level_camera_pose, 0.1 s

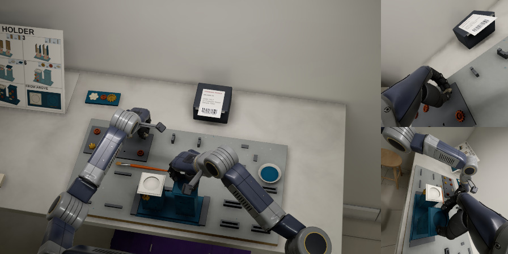R -41 1435 840, 0 100 0, -76 0 65, 42, tips 15 18 125, 24 76 126, 6 75 125, -10 40 66, -21 39 59. L -181 1559 1100, 0 100 0, -18 0 -98, 6, tips 15 -36 124, 23 -57 126, 7 -57 125, -9 -40 59, -21 -37 56. Base. Camera 1621, -1 81 58, 100 2 0
R490859460500600500424500565042t500500500i500500500m500500500r500500500l500500500 L455890525500600500482500402006t500500500i500500500m500500500r500500500l500500500 B500500500

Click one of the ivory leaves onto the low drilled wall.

R490861460500600500424500565043t500499501m500498500 L455888525499600500482500402000t501490496i499503499m500505498
